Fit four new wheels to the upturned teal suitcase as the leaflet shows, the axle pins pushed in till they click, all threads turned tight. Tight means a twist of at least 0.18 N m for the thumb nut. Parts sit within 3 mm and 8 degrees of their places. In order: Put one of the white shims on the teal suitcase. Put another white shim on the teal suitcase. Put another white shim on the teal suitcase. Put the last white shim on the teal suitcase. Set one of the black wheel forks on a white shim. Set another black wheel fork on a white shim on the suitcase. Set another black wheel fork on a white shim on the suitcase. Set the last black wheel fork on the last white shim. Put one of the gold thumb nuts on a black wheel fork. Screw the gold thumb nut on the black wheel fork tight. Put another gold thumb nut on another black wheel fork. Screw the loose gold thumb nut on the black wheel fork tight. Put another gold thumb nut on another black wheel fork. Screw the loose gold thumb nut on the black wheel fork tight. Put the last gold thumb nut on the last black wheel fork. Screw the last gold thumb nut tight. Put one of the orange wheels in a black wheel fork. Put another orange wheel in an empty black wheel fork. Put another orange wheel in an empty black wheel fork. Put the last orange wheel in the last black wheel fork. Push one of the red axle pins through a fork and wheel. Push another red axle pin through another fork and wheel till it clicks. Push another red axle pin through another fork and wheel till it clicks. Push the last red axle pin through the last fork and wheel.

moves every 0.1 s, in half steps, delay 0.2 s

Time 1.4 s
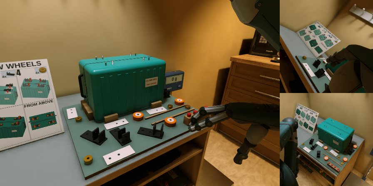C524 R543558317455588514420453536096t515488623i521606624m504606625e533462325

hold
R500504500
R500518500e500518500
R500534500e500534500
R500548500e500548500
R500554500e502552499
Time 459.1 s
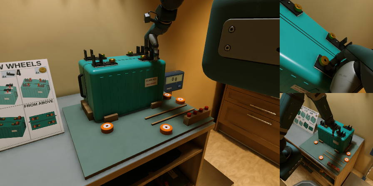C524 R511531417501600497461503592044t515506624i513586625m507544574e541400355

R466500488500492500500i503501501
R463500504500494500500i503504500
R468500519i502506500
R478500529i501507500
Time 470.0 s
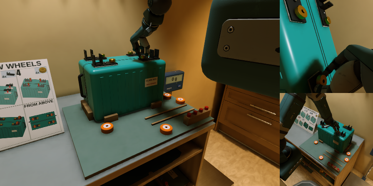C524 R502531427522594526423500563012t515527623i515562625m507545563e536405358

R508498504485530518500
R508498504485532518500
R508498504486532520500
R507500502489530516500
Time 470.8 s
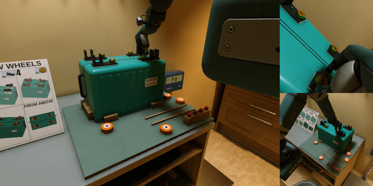C524 R503531428505600503452500588011t514527623i515561625m507545563e538405359

R506500498492524515500
R506500498492530520500
R508500499492532520500
R508500499493532522500t505515496
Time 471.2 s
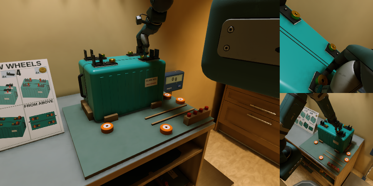C524 R503531428498600499462500592011t513528623i515561625m507545563e538405359

R508500497494532521500
R508500497497530522500
R508500497497528522500
R505500496498518513500
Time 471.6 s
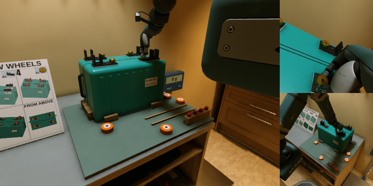C524 R503531428482598497483500599010t513528623i515561625m507545563e539405359

hold
hold
Rt504512497i502486495
Rt502504499i501495499
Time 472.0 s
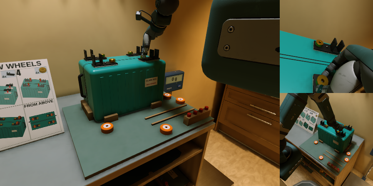C524 R503531428474597499493500600011t513528623i515561625m507545563e539405359

Rt500499500i500501500
Rt500497500i500503500
Rt500495500i500504499
hold
Rt500499500i500502500
Ri500504500m500499502
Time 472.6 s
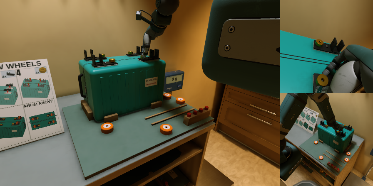C524 R504531427474597498493500600017t513523623i516566625m507545563e539405359

Rt501500501i500504501m500499506
R498500501501490491500
R496500501502478482500t502499501m500500506
R496500501503470478500m499500506
R496498501503470478500
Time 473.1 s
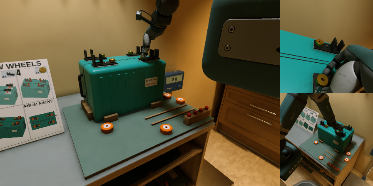C524 R504531427478598498488500599019t514523624i515570626m507544568e539405359

R496498499506470479500
R496498499506470481500
R495500497508470480500
R495500497508468480500
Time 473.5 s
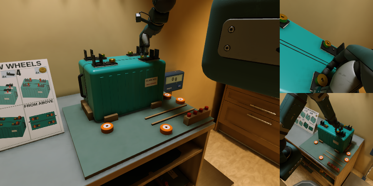C524 R503531427495600498467500594020t515523624i516571626m506544573e538405359

R497500497510468480500
R497500497511470482500
R497500497511470484500
R497502497513470483500
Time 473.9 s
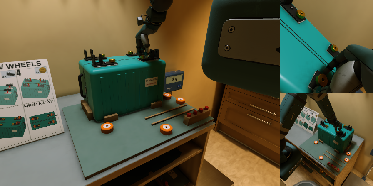C524 R503531427509599506446500584020t515523624i516571626m506544574e537404358

R497502497515470482500
R497502497516472484500
R498500494516472484500
R498500494516474486500
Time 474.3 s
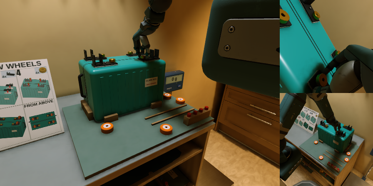C524 R503531427519596519429500571020t515523624i516571626m506544574e536405358

R499500496511484490500
hold
hold
R500500500500500500500
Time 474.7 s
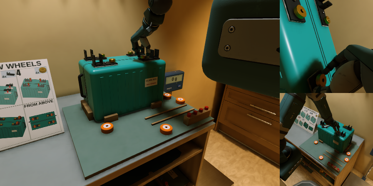C524 R503531427523592531419500559020t515523624i516571626m506544574e536404357

Rt500505500i500494500
hold
Rt500505500i500494500
Rt500504500i500499500
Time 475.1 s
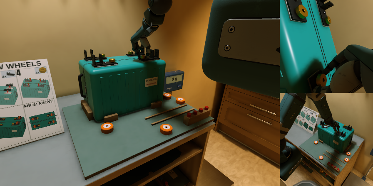C524 R503531427523592531419500559015t515526624i516567626m506544574e536404357

Rt500504500
Rt499500500i500497499
Rt501507498i501489497m500500499
Rt501515495i502482494m500500497
Rt502520493i503479492
Ri503480493m500500497
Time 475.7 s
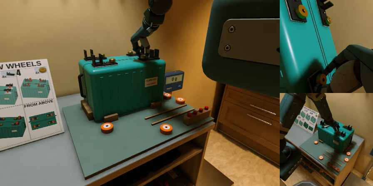C524 R503531427523592531419500559010t515529624i516564625m506544573e536404357

Rm500500497
hold
R500500500499502503500m500500497
R501498502492512507500
R501498504486522513500m500500497
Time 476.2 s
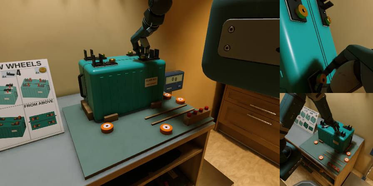C524 R503531427523592531420500560009t515530624i515563625m506544568e536405357

R502498506482528517500
R504498505482530517500m500500497
R504498505484530516500
R504498505487530517500
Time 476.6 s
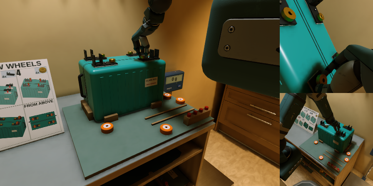C524 R503531427517597516432500573009t513529624i516562625m506544565e536405358

R506498504487530519500t505520494m500501498
R505498503489530516500
R505498503493520511500
hold
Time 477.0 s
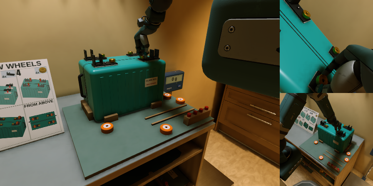C524 R503531427507600504449500586010t512529624i516562625m506545563e537405358

hold
R504500501496512508500t507521493
R504500501492524515500
R507500502492530520500
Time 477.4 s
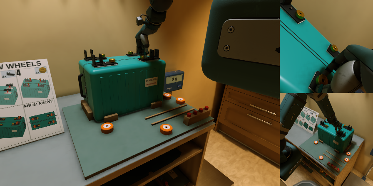C524 R503531427503600502455500589010t512529624i516562625m506545562e538405359

R507500502492530520500
R506500500494530521500
R506500500494530521500
R506500500495530523500
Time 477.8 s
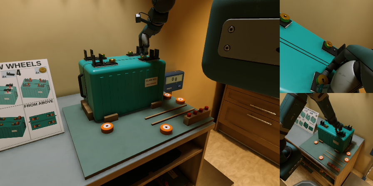C524 R503531427489599497475500597009t512529624i516562625m506545562e539405359

R506500500497528522500t509520494
R506500500498518513500
hold
hold
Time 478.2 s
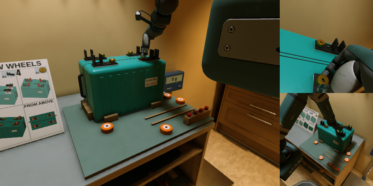C524 R503531427475597498493500600009t512529624i516562625m506545562e539405359

Rt508515496i502486496
Rt502505499i500495499
Rt500499500i500501500
Rt500497500i500503500
Rt500495500i500504500
Rt502494500i499506499m500499505
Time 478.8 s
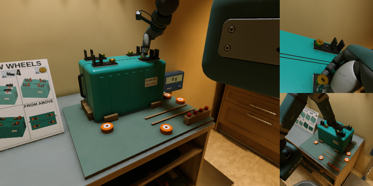C524 R503531427475597498493500600012t511528624i516564626m506545562e539405359

Rt503496500m500498507
Ri499503500m500499508
R500500500502498499500m500500506
R498500501501488491500m500500505
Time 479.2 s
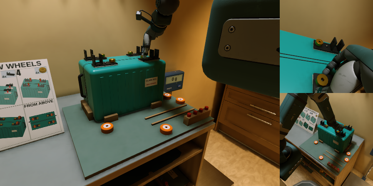C524 R504531427474597498493500600019t514522624i515570625m506543568e539405359

R496500501502478482500t501500501m500500502
R494498502503472478500m500500502
R496498499503470478500
R495498497506470479500
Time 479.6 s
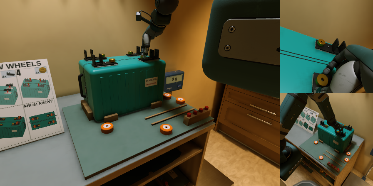C524 R504531427483598497483500599020t515522624i515571625m506543573e539405359

R496498499508470480500
R496500499508470480500
R497500499508470480500
R497500497508470480500
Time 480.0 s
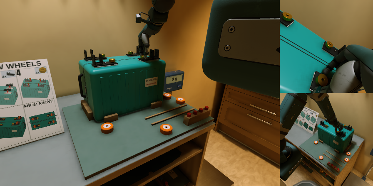C524 R503531427498600500461499592020t515522625i515571625m506543574e538405359

R496500495511470482500
R494500496513470481500
R497502497513470483500
R497502497515470482500
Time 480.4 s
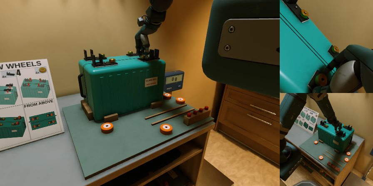C524 R503531427511599508442500581020t515522625i515571625m506543574e537404358

R499502496516470484500
R499500496516472484500
R498500494516474486500
R499500496512484492500
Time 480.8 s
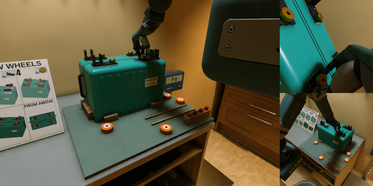C524 R503531427520595523426500567020t515522625i515571625m506543574e536404358

hold
hold
Rt500506500i500495500
hold
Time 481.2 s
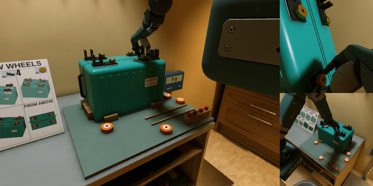C524 R503531427523592531420500559020t515522625i515571625m506543574e536404357

Rt500506500i500495500
Rt500506500i500494500
Rt500501500i500494500
Rt500504499i500496499
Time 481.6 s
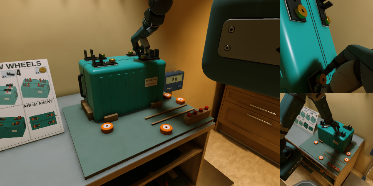C524 R503531427523592531420500560012t515528625i515566626m506543574e536404357

Rt501512496i502489496m500500498
Rt502520493i503482493m500500497
R500500500t502522493i503480493m500500497
Rm500500497
Rm500500497
Rm500500497
R501498502498502501500t503522493m500500497
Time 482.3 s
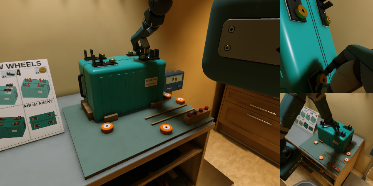C524 R503531427523592531420500560009t514529624i515563625m506544570e536405357

R501498502491510505500
R501498504485522511500m500500497
R502498506482528517500
R504498505485530518500t505522493m500500497
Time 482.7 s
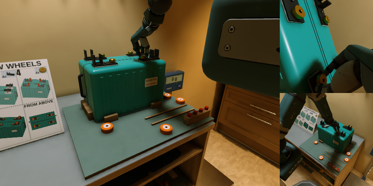C524 R503531427521595524424500565009t513529624i515563625m506544566e536404358

R504498505485530518500
R504498505485530518500
R506498504487532517500t508522493m500501499
R505498503489530516500
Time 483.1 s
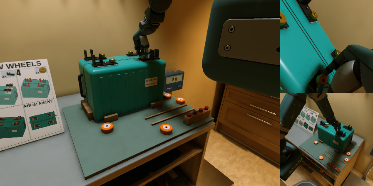C524 R503531427512599509440500580009t511529624i515563625m506544564e537405358

R503498501493518511500
Rt510522493i503483494
hold
R500498500500500500500
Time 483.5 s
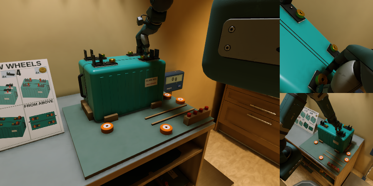C524 R503531427505600503452500588009t511529624i515562625m506545563e538405359

R499498498499502503500
R500500500496512508500
R503500501494524515500
R503498501494530519500t510523492
